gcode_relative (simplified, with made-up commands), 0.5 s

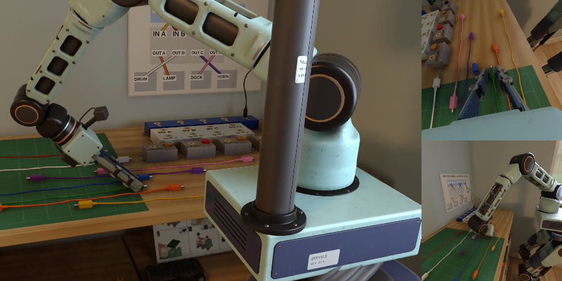R 422 214 26, 2 -73 -68, -100 -3 0, 27. Base. Camera -597 453 501, 87 -37 -34, -37 -93 6

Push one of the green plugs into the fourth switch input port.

G91 G1 X0.3 Y-0.9 Z-4.9 A0.2 B0.0 C-0.1 S0.0
